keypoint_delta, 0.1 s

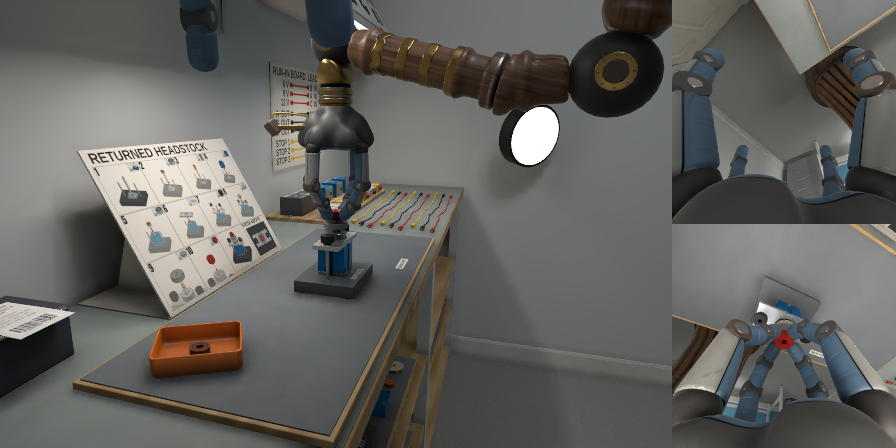R -1 165 829, 0 100 -1, 65 1 76, 22, tips 0 -20 179, 20 0 179, 0 21 178, -21 0 179. L -112 -47 249, 0 100 0, 14 0 99, 195, tips 0 110 179, 110 0 179, 0 -110 179, -110 0 179. Base. Camera 322, 0 23 97, 100 0 0

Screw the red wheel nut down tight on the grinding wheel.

R500500499503500522497500483t500508496i488499494m501490495r513499494 L500500500500500500500500500 B500500500
